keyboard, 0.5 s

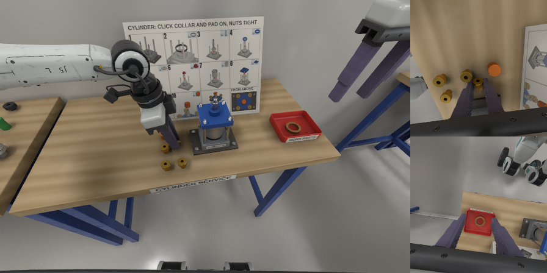R 326 226 313, 0 100 0, -98 0 -18, 62. L -93 406 317, 19 98 2, -15 0 99, 24. Base. Head 0 50. Camera 424, 0 77 64, 100 0 0

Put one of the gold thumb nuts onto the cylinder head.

L> r35 x24
